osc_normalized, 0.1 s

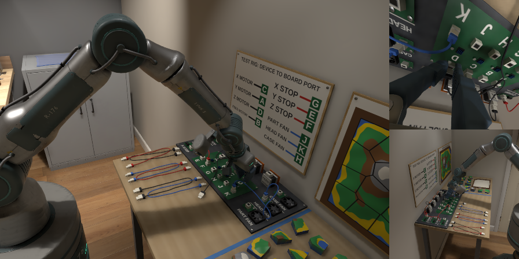R 682 206 45, 34 28 -90, -58 81 3, 15. Base. Camera 431 -500 628, 9 87 -49, 100 -8 5

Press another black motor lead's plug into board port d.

[0.000, 0.000, -0.006, 0.000, 0.000, 0.000, 1.00, 0.000, 0.000, 0.000]
